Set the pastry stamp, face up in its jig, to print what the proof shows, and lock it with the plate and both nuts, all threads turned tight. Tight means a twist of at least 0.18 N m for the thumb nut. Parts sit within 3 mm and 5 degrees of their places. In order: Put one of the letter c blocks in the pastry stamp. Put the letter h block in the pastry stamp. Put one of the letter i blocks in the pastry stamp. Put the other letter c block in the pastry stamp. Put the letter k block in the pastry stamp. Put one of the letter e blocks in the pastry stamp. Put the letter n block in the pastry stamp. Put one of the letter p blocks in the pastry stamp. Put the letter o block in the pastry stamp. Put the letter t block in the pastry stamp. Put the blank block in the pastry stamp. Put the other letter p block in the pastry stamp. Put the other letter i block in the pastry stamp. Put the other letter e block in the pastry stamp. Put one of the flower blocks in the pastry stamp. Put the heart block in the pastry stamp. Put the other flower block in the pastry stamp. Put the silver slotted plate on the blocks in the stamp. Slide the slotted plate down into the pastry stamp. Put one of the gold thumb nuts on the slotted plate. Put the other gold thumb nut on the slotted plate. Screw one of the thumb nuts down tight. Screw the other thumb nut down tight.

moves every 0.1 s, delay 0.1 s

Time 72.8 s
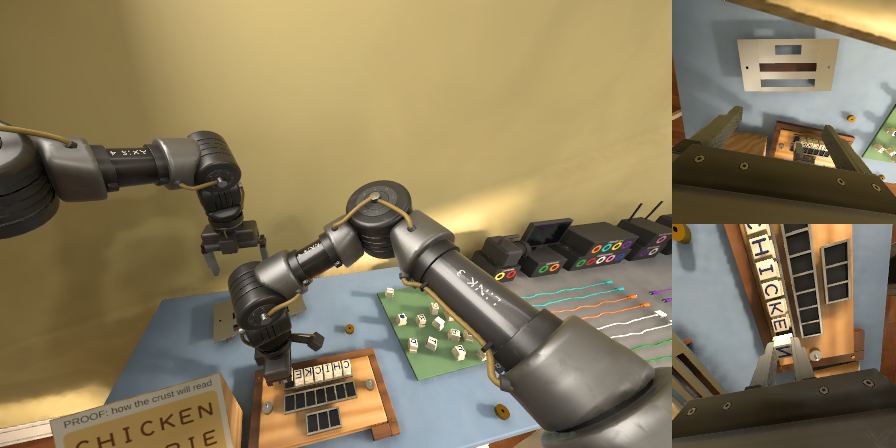C532 R470645315505600504520503402021e518547329 L439601355500600500598500519110e408519303

hold
R500509500
R500518500501500499500
R500519500
R500513500
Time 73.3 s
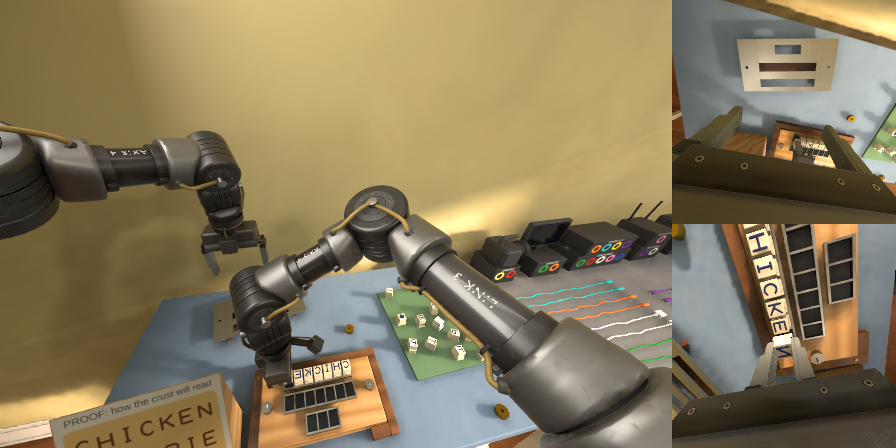C532 R470650315505600505520504402021e516551328 L439601355500600500598500519110e408519303

R500508499499500501500
R500505499
R500504500497500503500
R501504501496500504500
R501503501
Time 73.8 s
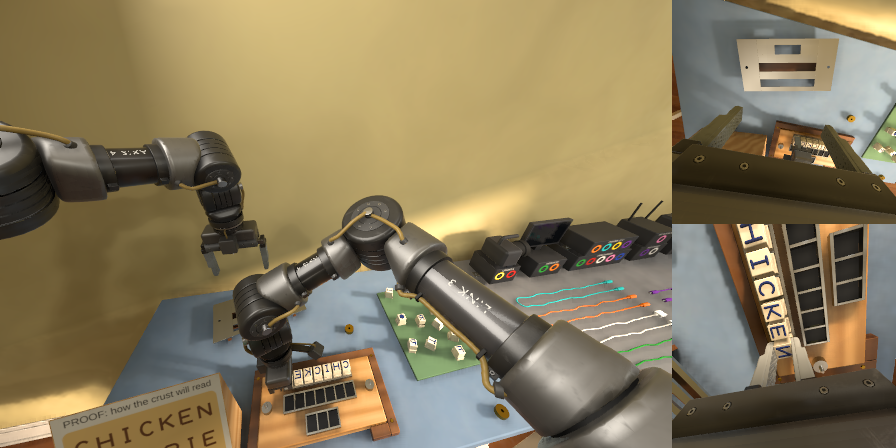C532 R470653315502600502519502402021e519554330 L439601355500600500598500519110e408519303

R500501501499500501500
hold
hold
R500501500500500500510
hold
